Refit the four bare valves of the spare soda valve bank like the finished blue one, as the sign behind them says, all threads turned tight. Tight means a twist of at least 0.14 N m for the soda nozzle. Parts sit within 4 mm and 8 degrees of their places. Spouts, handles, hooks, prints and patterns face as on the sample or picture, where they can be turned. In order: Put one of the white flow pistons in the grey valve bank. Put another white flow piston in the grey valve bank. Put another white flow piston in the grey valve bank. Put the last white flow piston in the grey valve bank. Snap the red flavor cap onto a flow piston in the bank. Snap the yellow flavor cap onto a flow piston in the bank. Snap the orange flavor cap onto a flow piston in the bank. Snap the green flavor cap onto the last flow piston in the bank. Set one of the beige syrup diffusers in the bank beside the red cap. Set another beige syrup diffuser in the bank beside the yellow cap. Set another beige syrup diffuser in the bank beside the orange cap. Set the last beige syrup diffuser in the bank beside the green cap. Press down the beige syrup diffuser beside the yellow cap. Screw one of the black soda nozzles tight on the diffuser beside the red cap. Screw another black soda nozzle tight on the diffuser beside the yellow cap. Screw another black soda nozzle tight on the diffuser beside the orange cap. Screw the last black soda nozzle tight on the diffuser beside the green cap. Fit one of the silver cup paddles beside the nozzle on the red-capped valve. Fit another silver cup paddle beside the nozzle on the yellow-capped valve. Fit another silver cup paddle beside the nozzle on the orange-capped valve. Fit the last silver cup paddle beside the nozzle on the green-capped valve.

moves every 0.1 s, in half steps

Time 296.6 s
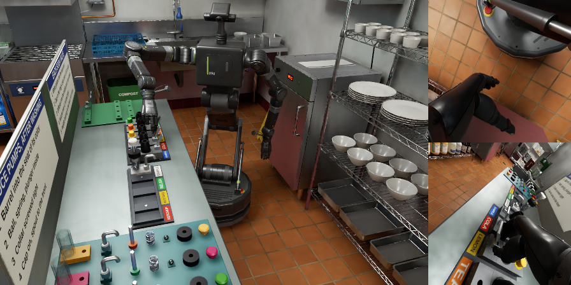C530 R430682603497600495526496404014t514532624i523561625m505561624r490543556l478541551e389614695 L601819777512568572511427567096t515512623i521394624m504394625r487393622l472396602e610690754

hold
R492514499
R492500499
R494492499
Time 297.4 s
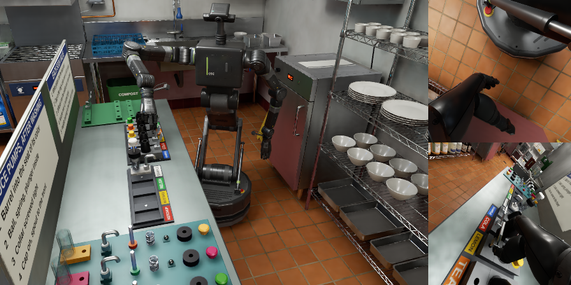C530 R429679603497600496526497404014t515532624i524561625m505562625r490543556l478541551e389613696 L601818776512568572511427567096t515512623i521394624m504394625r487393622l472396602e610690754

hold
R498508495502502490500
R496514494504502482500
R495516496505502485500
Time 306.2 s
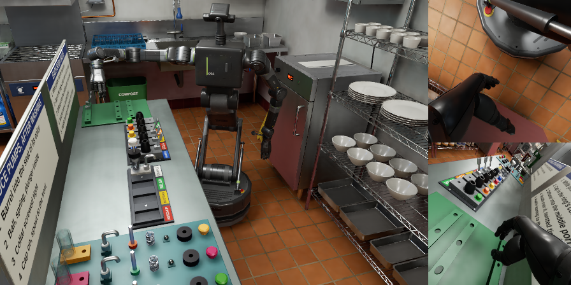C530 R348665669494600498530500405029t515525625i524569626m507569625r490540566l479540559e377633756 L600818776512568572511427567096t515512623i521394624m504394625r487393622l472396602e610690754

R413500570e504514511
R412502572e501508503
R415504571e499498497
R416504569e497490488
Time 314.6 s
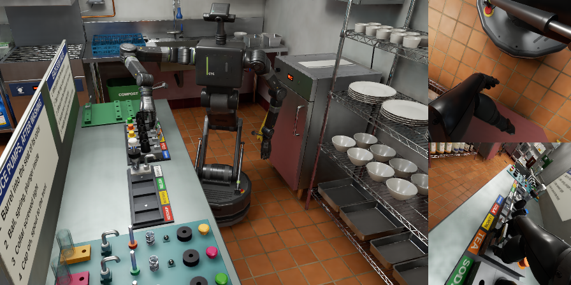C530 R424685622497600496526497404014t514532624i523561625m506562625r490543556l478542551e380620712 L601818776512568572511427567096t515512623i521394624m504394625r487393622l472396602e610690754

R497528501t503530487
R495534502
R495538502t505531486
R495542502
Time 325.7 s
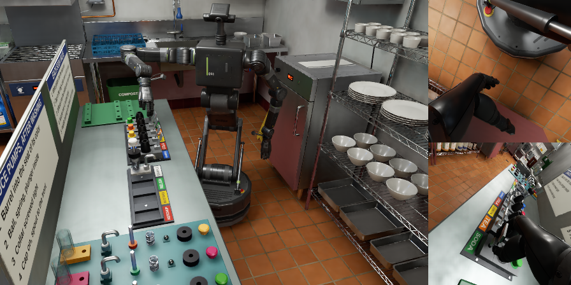C530 R418680640494600496527498404014t515533624i523562625m506562625r490543556l478542550e375626732 L601818776512568572511427567096t515512623i521394624m504394625r487393622l472396602e610690754

R500516500497502497500
R501518498t502527489m499486494
R501522498
R501524498
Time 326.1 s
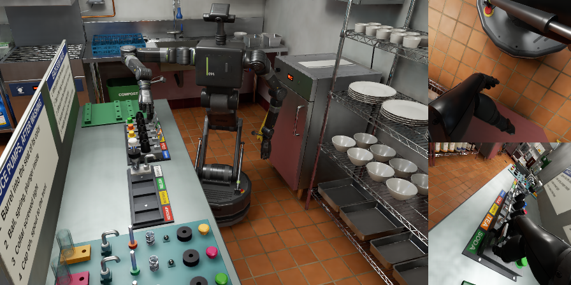C530 R418684640496600496527497404014t515533624i523562625m506562625r490543556l478542550e375627733 L600818776512568572511427567096t515512623i521394624m504394625r487393622l472396602e610690754

R501516498
hold
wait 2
R498512499t503530487i498484494m500485493
R497520501
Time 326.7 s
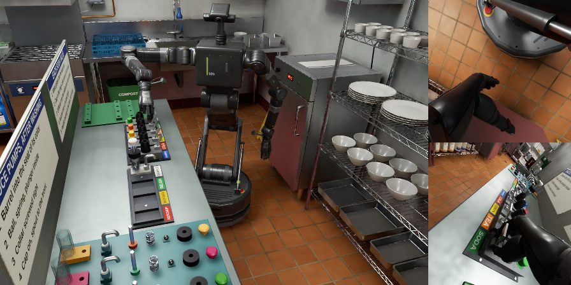C530 R418685640496600495527496404014t515533624i523562625m506562625r490543556l478542550e375628733 L601818777512568572511427567096t515512623i521394624m504394625r487393622l472396602e610690754

R497528501t503531486
R497536503
R495538502t504532486
R495540502
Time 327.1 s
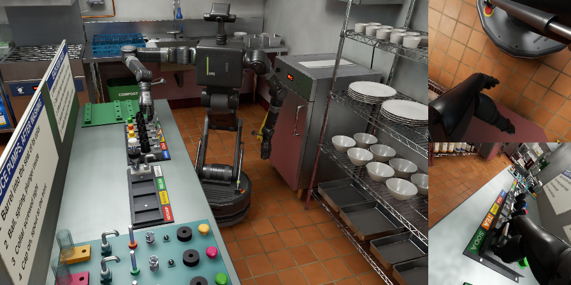C530 R418685640496600493527495404013t515533624i524561625m506562624r490543556l478542550e375628733 L601819777512568572511427567096t515512623i521394624m504394625r487393622l472396602e610690754

R495540502
hold
hold
R497520501t504532486i498486495m499487495
R498504499
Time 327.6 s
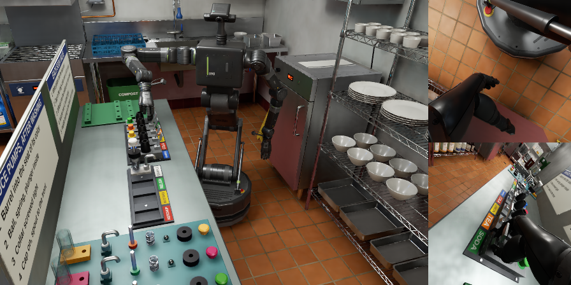C530 R418686640495600494527496404014t515532624i524561624m506561624r490543556l478542550e375628733 L601819777512568572511427567096t515512623i521394624m504394625r487393622l472396602e610691754

R500496500503500499500t504531487i498487496
R500490500
R500490500
hold
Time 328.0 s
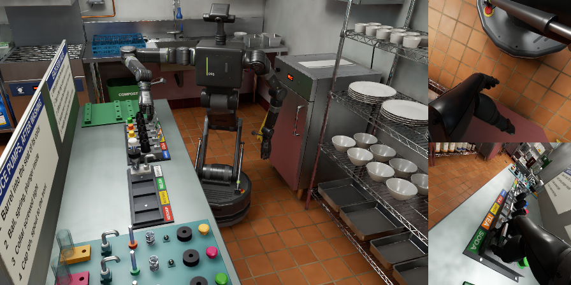C530 R418685640496600495527497404014t515533624i524562625m506562625r490543556l478542550e375628733 L600818776512568572511427567096t515512623i521394624m504394625r487393622l472396602e610690754

Rt503529488i497486495
hold
Rt502522491i498489496m500489495
Rt501508498i500496499m500496499
Rt500499500i501500500m500501500
Rt500499500i501501500
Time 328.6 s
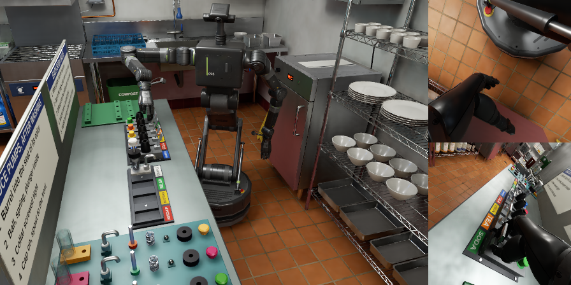C530 R418685640496600495527496404016t515532625i524563626m506563625r490543556l478542550e375628734 L601818776512568572511427567096t515512623i521394624m504394625r487393622l472396602e610690754

Rt500499500i500502500m500501500
Rt500498500i500502500m500502500
Rt500497500i500503500m500503500
Rm500503499
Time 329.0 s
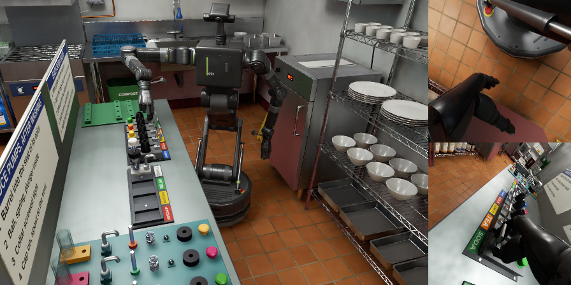C530 R418684641496600495527496404022t515529625i524566626m506566625r490543556l478542550e375628734 L600818776512568572511427567096t515512623i521394624m504394625r487393622l472396602e610690754

Rt500498500i499500500m500501500r500498503l500499501
Rm500499500r500498506l501498505
R501498498r500498506l500498504
R499482497r500500503l501499506
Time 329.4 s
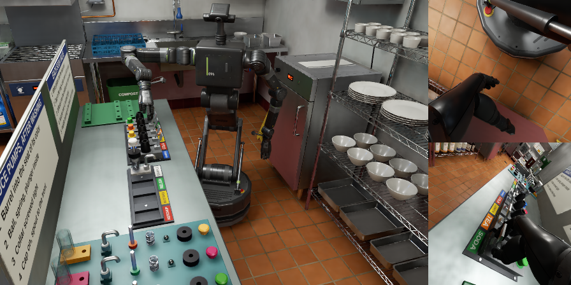C530 R418684641496600495527496404024t515527625i523566626m506566625r490540561l478540554e375628734 L600818776512568572511427567096t515512623i521394624m504394625r487393622l472396602e610690754

R497460497r500500502
R494438495r500500502l501500504
R493424497t500498500i500502500m500502500r500500502l500500502
R493420506t500492500i500508500m500508500r500500502
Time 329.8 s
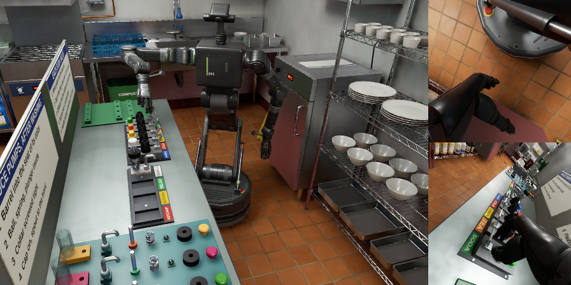C530 R417672640496600495527496404025t515527625i523566626m506566625r490540564l479539559e375626734 L601818776512568572511427567096t515512623i521394624m504394625r487393622l472396602e610690754

R494420517t500487500i500513500m500513500r500500502
R496430538t500489500i500511500m500511500
R498442556
R504454574
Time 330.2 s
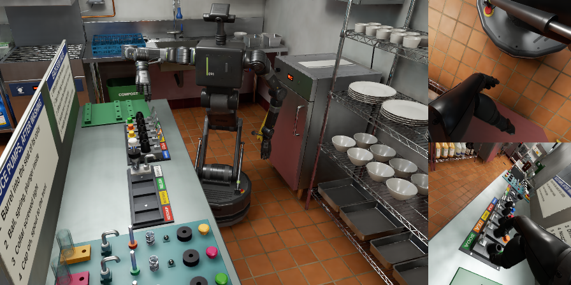C530 R416658648496600495526496404050t515514625i523579626m506579625r490540566l479539559e375626741 L601818776512568572511427567096t515512623i521394624m504394625r487393622l472396602e610690754

R508464585m500501500
R508476589
R507484582
R506492549
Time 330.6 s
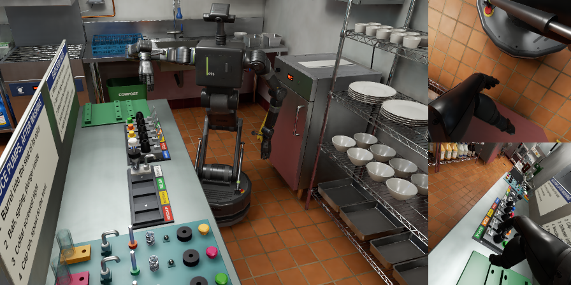C530 R417652666495600494526496404051t515513625i523580626m506580625r490540566l479539559e377631756 L600818777512568572511427567096t515512623i521394624m504394625r487393622l472396602e610690754

R503498517
hold
hold
hold
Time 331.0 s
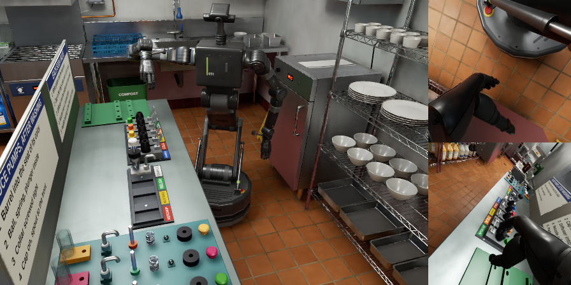C530 R417652669496600495526496404052t515513625i523580626m506580625r490540566l479539559e377631758 L600818776512568572511427567096t515512623i521394624m504394625r487393622l472396602e610690754

R501498498
hold
hold
hold
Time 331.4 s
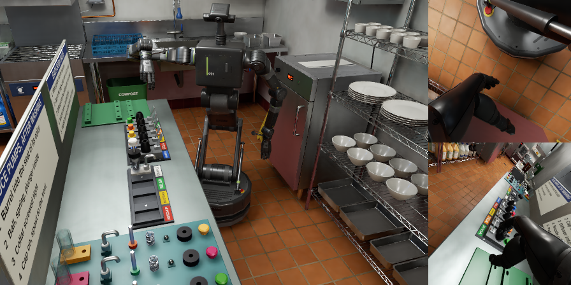C530 R417652669496600495526497404052t515513625i523580626m506580625r490540566l479539559e377631758 L601818776512568572511427567096t515512623i521394624m504394625r487393622l472396602e610690754

hold
hold
hold
hold
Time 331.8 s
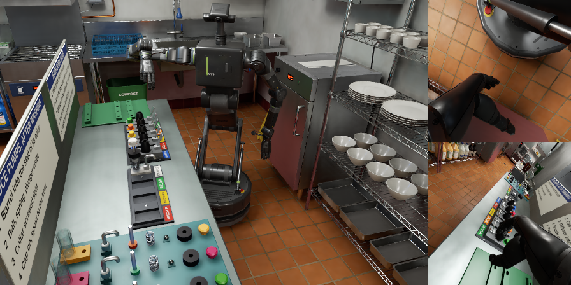C530 R417652669496600495526497404052t515513625i523580626m506580625r490540566l479539559e377631758 L600818776512568572511427567096t515512623i521394624m504394625r487393622l472396602e610690754

done
